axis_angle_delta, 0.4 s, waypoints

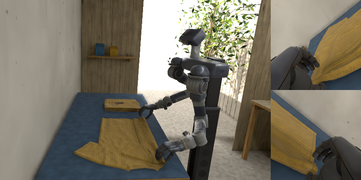R 302 -238 840, 46 0 -89, 89 0 46, 39, tips 15 20 124, 21 73 126, 4 74 125, -13 74 122, -28 76 110. L 300 380 840, 46 0 -89, -89 0 -46, 38, tips 15 -20 124, 21 -73 126, 4 -73 125, -12 -74 121, -28 -76 109. Base. Camera 619 1414 1494, -14 -96 -25, -99 12 7

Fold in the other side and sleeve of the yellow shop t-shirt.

right position: 0.4 -0.4 4.4; rotation: -0.04 1.00 -0.02 6.4; gripper: 3.8; thumb: 0.0 0.0 0.0; index: 0.0 0.0 0.0; middle: 0.0 0.0 0.0; ring: 0.0 0.0 0.0; little: 0.0 0.0 0.0
left position: 0.3 0.1 4.5; rotation: 0.01 1.00 0.00 6.5; gripper: 3.9; thumb: 0.0 0.1 0.0; index: 0.0 -0.1 0.0; middle: 0.0 -0.1 0.0; ring: 0.0 0.0 0.0; little: 0.0 0.1 0.0
base: 0.0 0.0 0.0
